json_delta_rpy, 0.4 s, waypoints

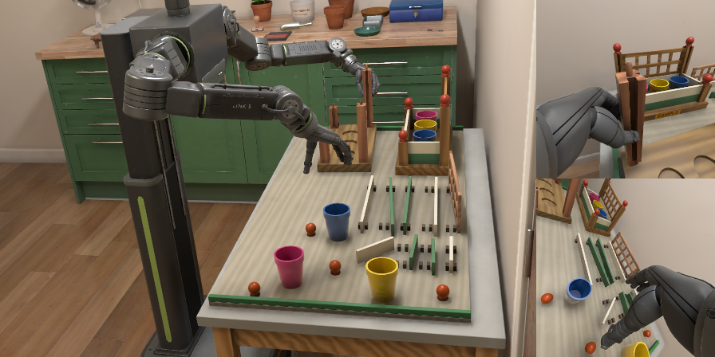R 481 -280 263, 0 0 -100, 77 64 0, 81, tips 13 -10 103, 18 89 104, 3 90 105, -11 90 102, -24 88 86. L 476 521 167, 15 -60 -79, -99 -13 -9, 20, tips 13 -23 105, 19 -55 107, 4 -55 108, -8 -34 56, -18 -33 50. Base. Camera 780 -1673 910, -27 86 -43, 96 26 -10

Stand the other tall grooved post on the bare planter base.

{"right": {"position": {"x": 0.4, "y": 0.9, "z": 0.2}, "rotation": {"roll": -0.1, "pitch": 0.0, "yaw": 0.0}}, "left": {"position": {"x": -0.3, "y": -0.2, "z": -3.9}, "rotation": {"roll": -0.1, "pitch": 0.2, "yaw": -0.1}, "grip": 0.32, "thumb": {"thumb_x": -0.2, "thumb_y": 3.9, "thumb_z": 0.2}, "index": {"index_x": -0.9, "index_y": -2.3, "index_z": 0.1}, "middle": {"middle_x": 0.0, "middle_y": -2.4, "middle_z": 0.2}, "little": {"little_x": 0.3, "little_y": -0.1, "little_z": -0.6}}, "base": {"forward": -0.1, "left": -0.1, "turn_left": 0.0}}
